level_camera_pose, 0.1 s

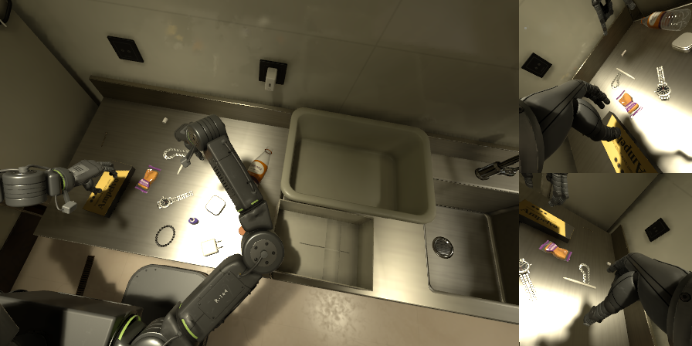R -180 673 355, 0 100 0, -77 0 64, 57, tips 13 -8 104, 13 87 105, 5 37 63, -9 34 57, -18 33 51. L -420 704 252, 0 100 0, -49 0 -87, 44, tips 12 -11 105, 20 -67 105, 5 -67 105, -9 -34 56, -18 -33 50. Base. Camera 1666, 4 92 38, 100 -5 0
R455668339500600500423500564057t500500500i500500500m500500500r500500500l500500500 L395676313500600500451500413044t500500500i500500500m500500500r500500500l500500500 B500500500

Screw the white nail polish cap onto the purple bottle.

R451672344504600508420499560042t500512501i500489501r500500499l500500499
